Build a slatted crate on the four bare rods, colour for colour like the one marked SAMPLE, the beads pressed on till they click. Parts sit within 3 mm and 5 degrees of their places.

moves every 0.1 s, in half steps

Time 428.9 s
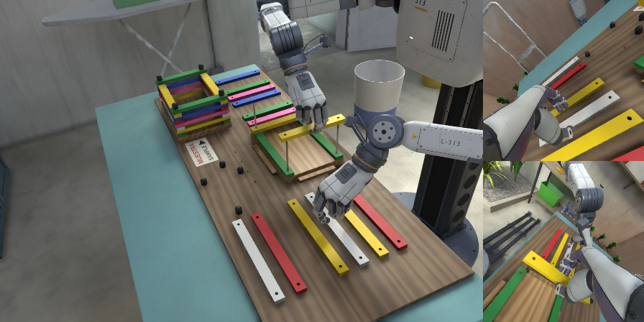C539 R530647466500600500537500407018t515530624i524564625m506563625r490543556l478542551e514608568 L535672413500600500593500537036t515479624i524428625m506428625r490460566l479461559e632616382

hold
R500502500500498502500
R502502500500496502500
R502504500499494504500
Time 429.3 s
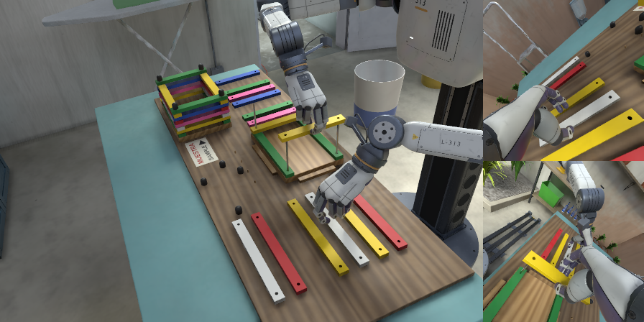C539 R530648466499600500538500408018t515530624i524564625m506563625r490543556l478542551e514608568 L535672412500600500593500537036t515479624i524428625m506428625r490460566l479461559e632616382

R502504499
R502510499
R502518500500498500500
R500526500
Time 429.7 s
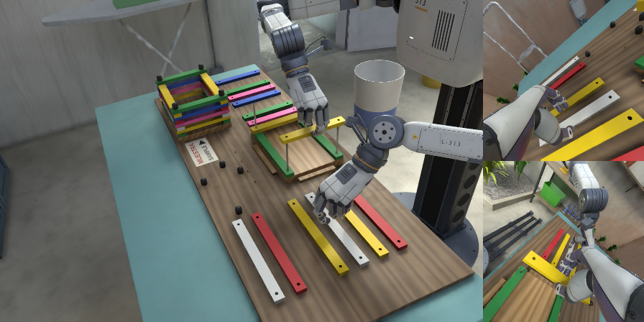C539 R531649465498600499541500409018t515530624i524564625m506563625r490543556l478542551e514609568 L535672412500600500593500537036t515479624i524428625m506428625r490460566l479461559e632616382

R498536500
R500552500
R500568500
R500578500
